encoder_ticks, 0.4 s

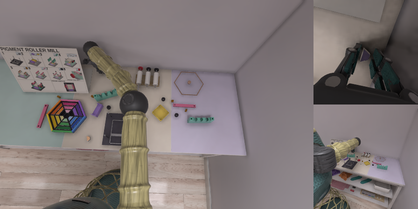R joints 86 -8 68 43 -81 -69 -44, 920 222 24, 9 1 -100, 99 10 9, 32. Torso joints 691. Base. Camera 364 -211 1000, 36 2 -93, 18 -98 5
3026,1952,2823,2536,1132,1263,1546,32,691,0,0,2048

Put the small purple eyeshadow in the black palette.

3026,1951,2823,2535,1132,1263,1545,14,691,0,0,2048
